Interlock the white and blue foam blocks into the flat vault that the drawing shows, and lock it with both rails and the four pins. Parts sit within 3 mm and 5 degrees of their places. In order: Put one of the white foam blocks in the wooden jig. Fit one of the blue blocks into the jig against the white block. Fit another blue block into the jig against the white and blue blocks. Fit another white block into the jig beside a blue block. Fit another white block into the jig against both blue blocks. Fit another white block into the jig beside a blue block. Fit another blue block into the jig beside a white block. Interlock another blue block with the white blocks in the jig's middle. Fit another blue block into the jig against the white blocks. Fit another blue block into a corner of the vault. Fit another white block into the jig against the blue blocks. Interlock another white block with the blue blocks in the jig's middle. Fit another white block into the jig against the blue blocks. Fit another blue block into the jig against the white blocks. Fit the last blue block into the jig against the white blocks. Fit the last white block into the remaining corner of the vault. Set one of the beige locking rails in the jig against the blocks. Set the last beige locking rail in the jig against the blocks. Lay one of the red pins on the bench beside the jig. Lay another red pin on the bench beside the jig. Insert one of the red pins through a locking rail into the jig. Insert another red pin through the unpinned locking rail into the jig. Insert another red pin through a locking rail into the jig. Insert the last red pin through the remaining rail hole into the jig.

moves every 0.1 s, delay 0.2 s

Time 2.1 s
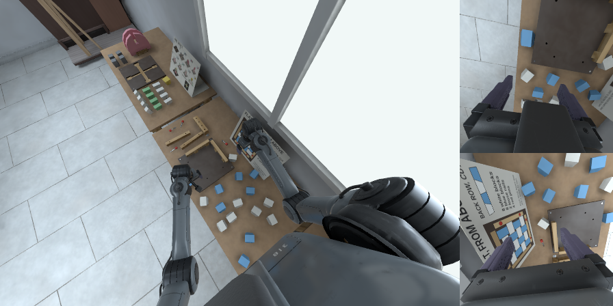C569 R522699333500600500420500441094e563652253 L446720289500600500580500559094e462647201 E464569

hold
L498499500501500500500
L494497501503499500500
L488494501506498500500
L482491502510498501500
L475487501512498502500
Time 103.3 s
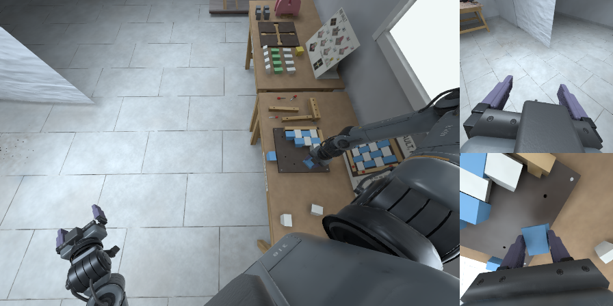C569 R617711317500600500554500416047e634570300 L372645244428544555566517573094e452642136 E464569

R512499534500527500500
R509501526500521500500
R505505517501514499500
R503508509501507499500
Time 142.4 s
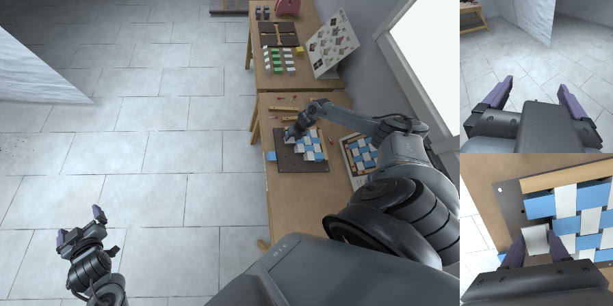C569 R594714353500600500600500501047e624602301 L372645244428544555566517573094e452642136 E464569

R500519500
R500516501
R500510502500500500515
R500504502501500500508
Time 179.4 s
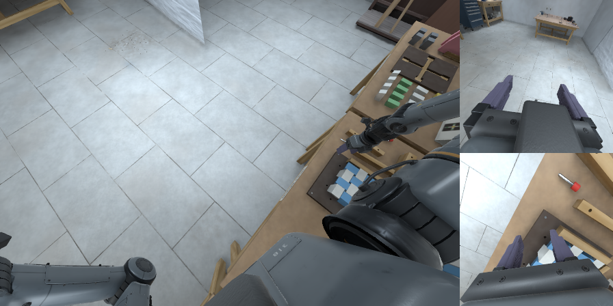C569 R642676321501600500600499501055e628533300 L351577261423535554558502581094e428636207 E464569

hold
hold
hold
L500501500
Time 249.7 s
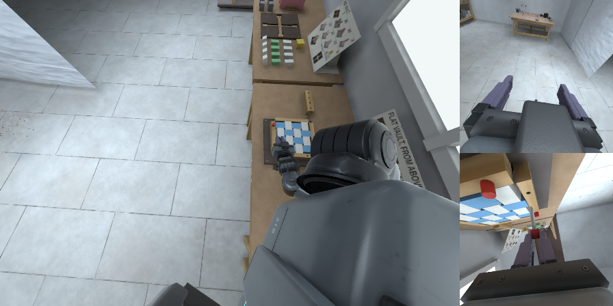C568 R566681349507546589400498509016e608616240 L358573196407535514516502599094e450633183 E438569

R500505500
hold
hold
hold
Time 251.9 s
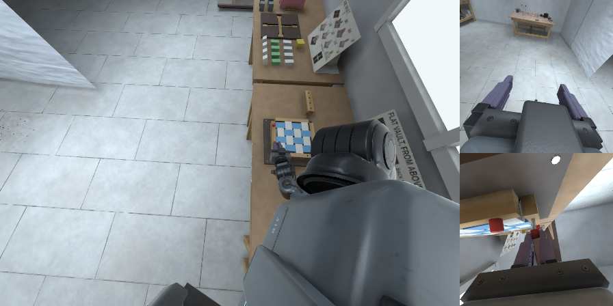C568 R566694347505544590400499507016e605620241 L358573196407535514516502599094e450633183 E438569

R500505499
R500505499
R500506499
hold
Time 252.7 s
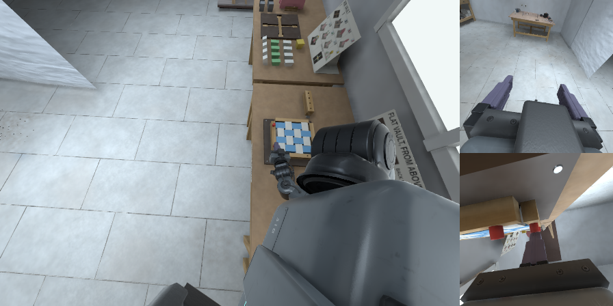C569 R570701339506542590400499507000e608626234 L362578188407535514516502599094e455639175 E438569

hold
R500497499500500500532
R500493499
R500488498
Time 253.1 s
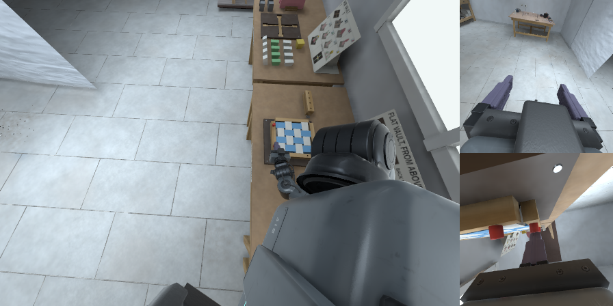C568 R566696347505543590400499507000e604621242 L358572196407535514516502599094e450633183 E438569

R501484497
R508485497498499500500
R518489500495499500500
R532495506491498499500
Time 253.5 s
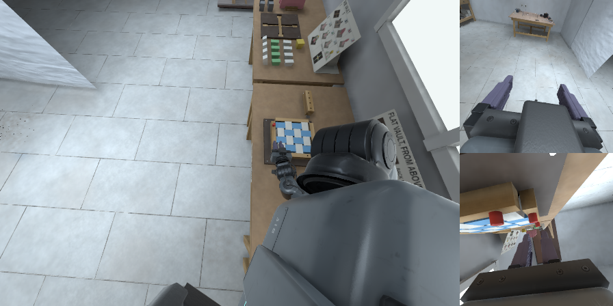C568 R566691346505543590400499507022e605618240 L358572196407535514516502599094e450633183 E438569

R541500510488497499500
R543502511488497500500e524472505
R541502509488497500500e501484485
R541503507487497500500e493492481
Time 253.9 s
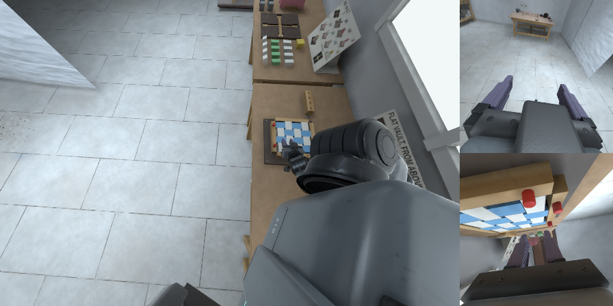C568 R581688349503556583400501503032e617608243 L358573196407535514516502599094e450633183 E438569

R548503508486496499500e499495494
R556502511484496499500e509495509
R559502512483496499500e514499521
R559502511483496499500e514505529
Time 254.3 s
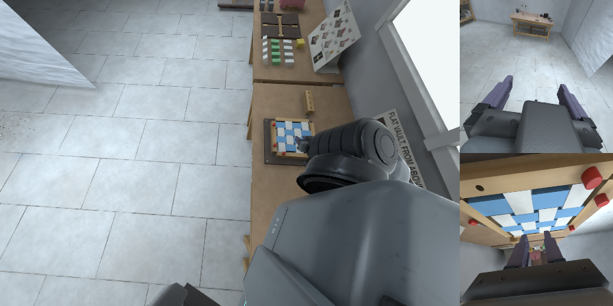C568 R601690353500571570400501498032e617603239 L358572196407535514516502599094e450633183 E438569

R558502511482496499500e513510536
R557502511482496499500e512512543
R554506511484496500500e510513548
R548513509486497500500e506514549
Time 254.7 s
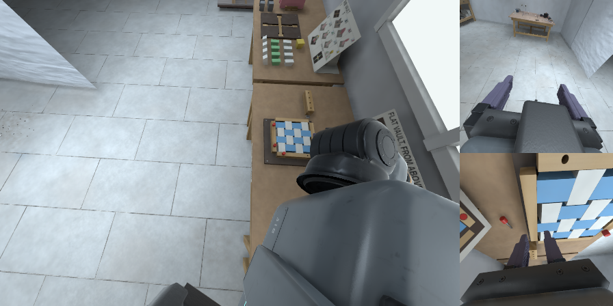C568 R627690358498587550400502492032e623605250 L358572196407535514516502599094e450633183 E438569

R535523506490497499500e498517541
R522531504494498499500e495515531
R510529501e496510520
R504520501e498506511
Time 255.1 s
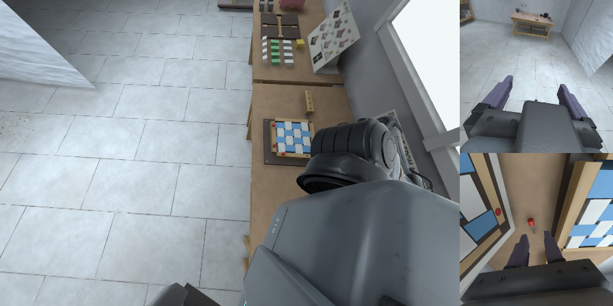C569 R651703354496594534401500488032e629616262 L362578188407535514516502599094e455638175 E438569

R502511500e499503504
R501505500e499502502
Re499501501
hold
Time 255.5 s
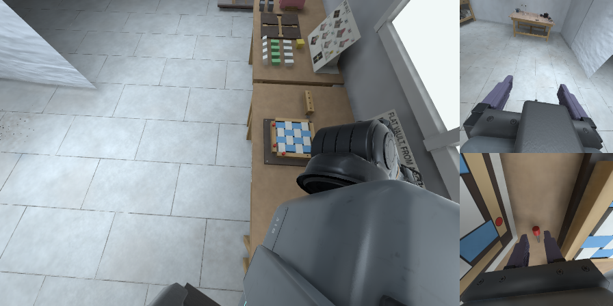C569 R653710354496594533401500487032e628619267 L362578188407535514516502599094e455639175 E438569

hold
R499507502
R499513504499501500500
R499516504
R500516504500501500500
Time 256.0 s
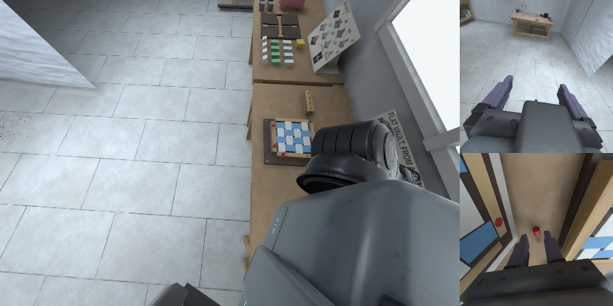C569 R653712354496594533401500487032e628620268 L362578188407535514516502599094e455639175 E438569

R500514501
R499509500500500500468
R499506501
R500503502
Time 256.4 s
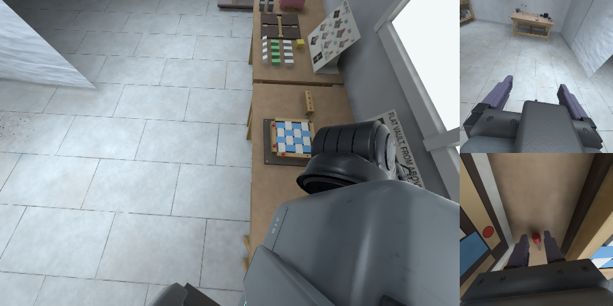C569 R653718356496595532401500489032e626622272 L362578188407535514516502599094e455639175 E438569

hold
hold
hold
hold
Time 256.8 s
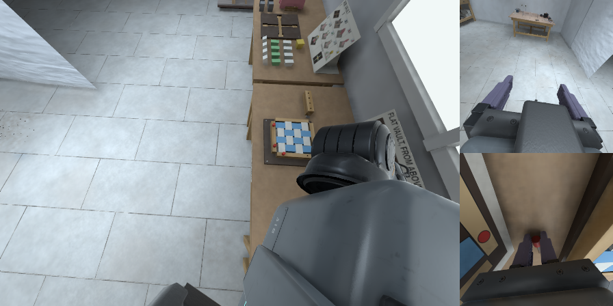C569 R652720356496595532401500489017e626623273 L362578188407535514516502599094e455639175 E438569

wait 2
R501492500502501499500
R501481500503501497500
R502469500505501495500
R501460500506502494500
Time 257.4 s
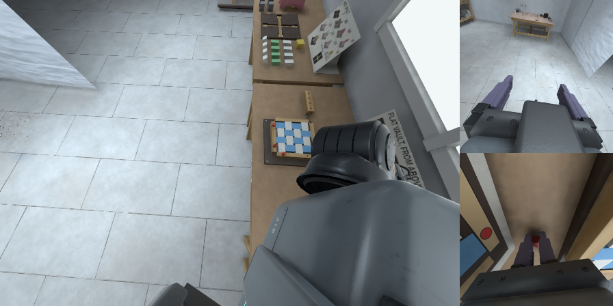C569 R653717356498594534401501490016e626623271 L362578188407535514516502599094e455639175 E438569

R498462497505506498500
R494469494503510502500
R489480489501516508500
R485489486500520513500
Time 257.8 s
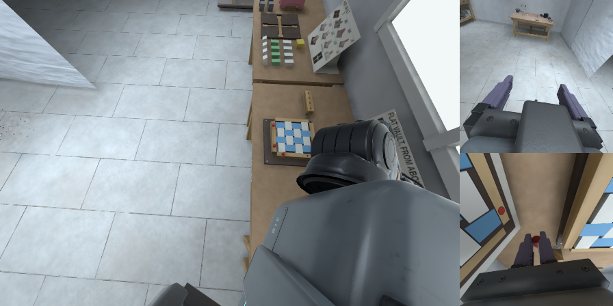C569 R652702355505591540400507497016e626620260 L362578188407535514516502599094e455639175 E438569

R482493484500522517500
R481494483499523520500
R480494482494524526500
R478493482490524532500e508496511
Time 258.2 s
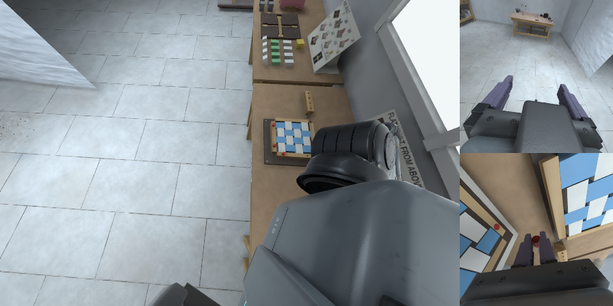C569 R645696349499592540405487527016e623622253 L362578188407535514516502599094e455639175 E438569

R478492483487524535500e521480513
R478491481485524536500e526471512
R478490481483525536500e523470510
R477490482483525536500e520472508
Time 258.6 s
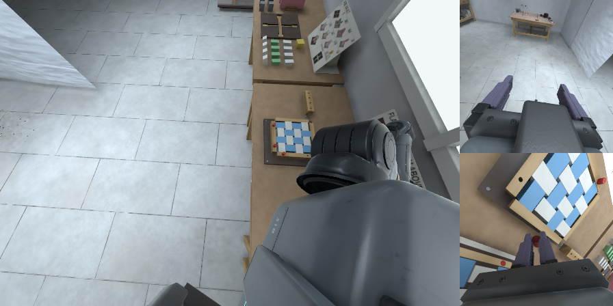C569 R636693341468589531436455563016e626619255 L362578188407535514516502599094e455639175 E438569

R478490482482525534500e514478505
R480489482482526533500e507487500
R481489484482527532500e501495493
R482489485483527530500e493507485
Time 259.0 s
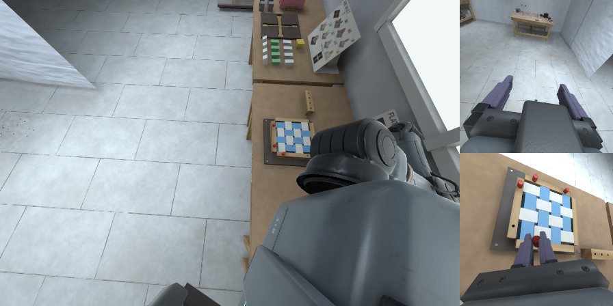C568 R621683341436572528491457590016e629603265 L358572196407535514516502599094e450633183 E438569

R484491486485525525500e485514476
R485495487488522521500e484511472
R488504491492517516500e486510479
R492514494494512510500
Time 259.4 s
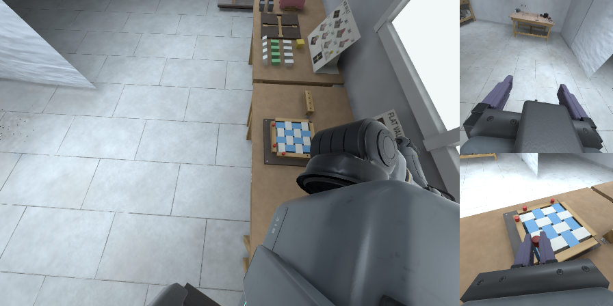C569 R618684327424550542541486590016e631610251 L362578188407535514516502599094e455639175 E438569

R496518497496507505500
R499517499499503502500
R501511500
R500505500500500500500
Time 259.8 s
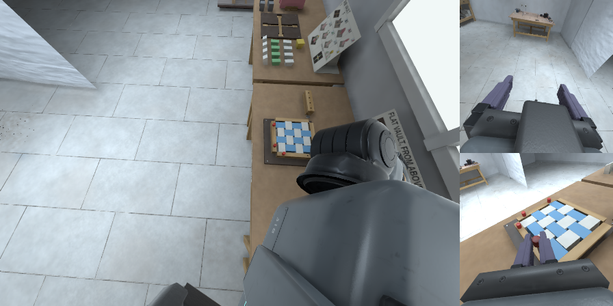C568 R611685332425543550556500583016e621610253 L358572196407535514516502599094e450633183 E438569

hold
hold
hold
hold
R501502501
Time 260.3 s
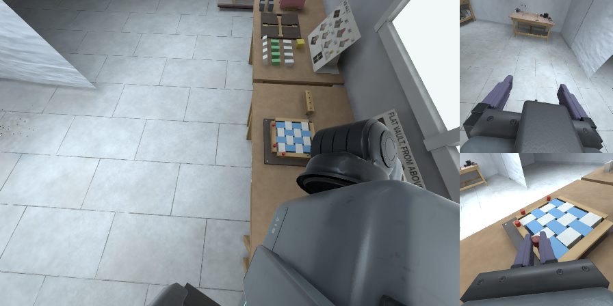C568 R611687332425543551556500583016e621611255 L358572196407535514516502599094e450633183 E438569

R502505501499499500500
R501506500
R500505500
R500505500
R500506500
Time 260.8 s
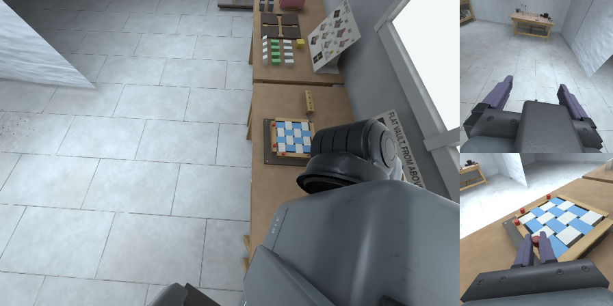C568 R611688332425543550555501583016e622611257 L358572196407535514516502599094e450633183 E438569

R500506500
R501505500500500499500
R501505499
R501506499
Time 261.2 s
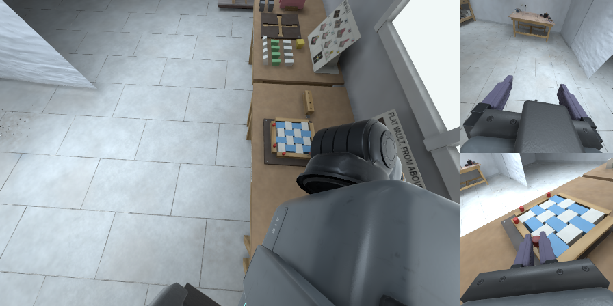C568 R611691332425543550555501583016e622612259 L358572196407535514516502599094e450633183 E438569

R500506500
R500505500
R500505500
R500506500
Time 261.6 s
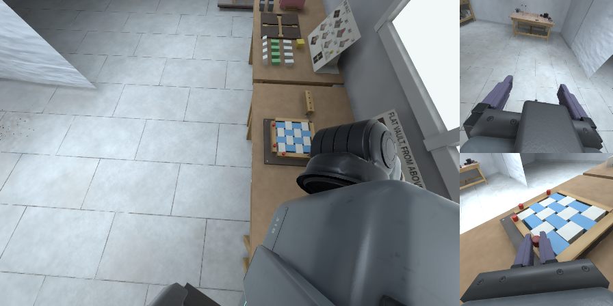C568 R611693332425544550555500583016e622612260 L358572196407535514516502599094e450633183 E438569

R501506500
R500505500
R500505500
R500505500
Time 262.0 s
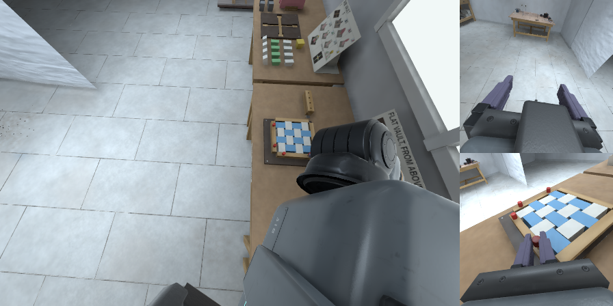C568 R611696332425544550555500583016e622613262 L358572196407535514516502599094e450633183 E438569

R500505500
R501506500
R501506500
R501505500
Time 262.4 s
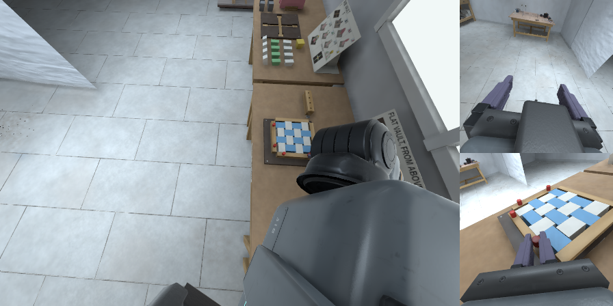C568 R611698332425543550555500583016e622614264 L358572196407535514516502599094e450633183 E438569

R501503500
hold
hold
R501500499500500500516
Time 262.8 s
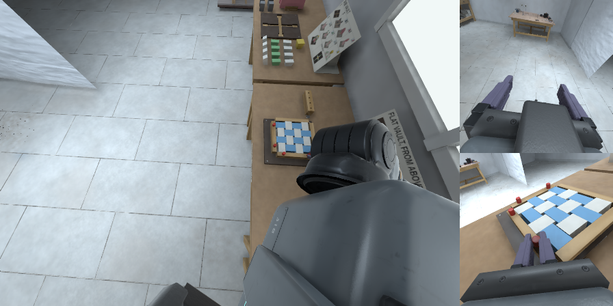C568 R611700332425543550555500583016e622614266 L358572196407535514516502599094e450633183 E438569

hold
hold
hold
hold
hold
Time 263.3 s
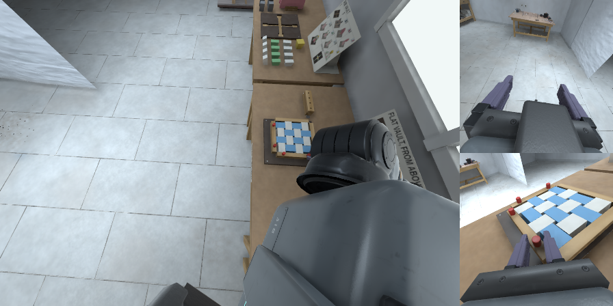C568 R611700332425543549555500583032e622614266 L358572196407535514516502599094e450633183 E438569

R501495500
R503487498
R507475495500500500528
R512460493
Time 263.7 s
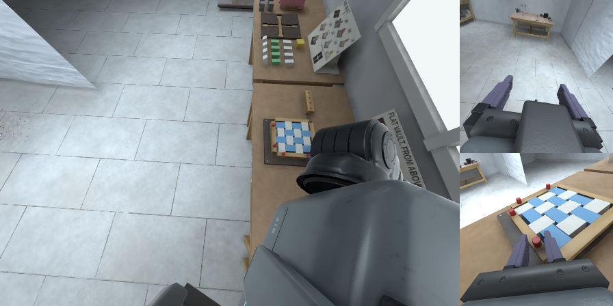C568 R611698332425543549555500583032e622614266 L358572196407535514516502599094e450633183 E438569

R514452491
R515450490
R513457491
R509469494
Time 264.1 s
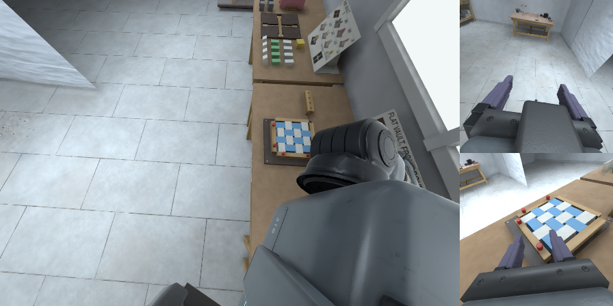C568 R617681329425544549555500583059e623607255 L358572196407535514516502599094e450633183 E438569

R504482497
R501492499
R500498500
hold
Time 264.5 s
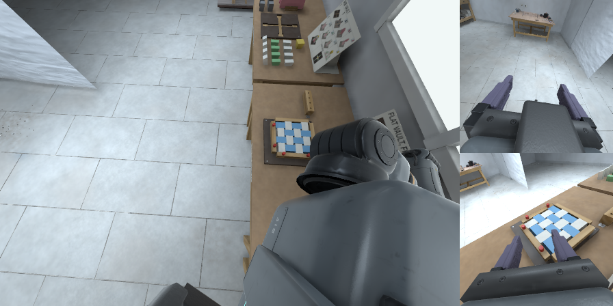C568 R620669326425544549555500583060e625600249 L358572196407535514516502599094e450633183 E438569

hold
hold
hold
hold
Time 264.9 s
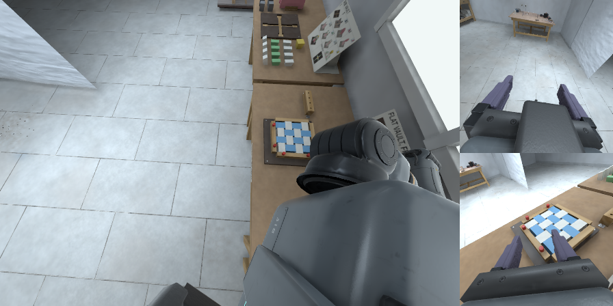C568 R620669326425544550555500583060e625600249 L358572196407535514516502599094e450633183 E438569

hold
hold
hold
hold
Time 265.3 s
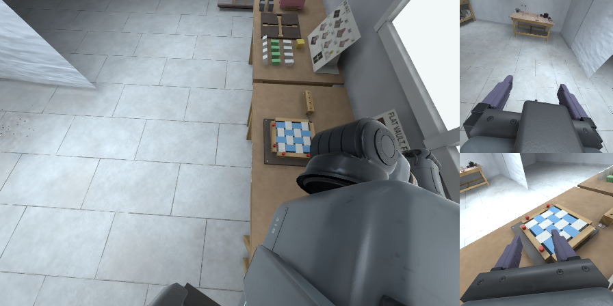C568 R620669326425543550555500583060e625600249 L358572196407535514516502599094e450633183 E438569

done
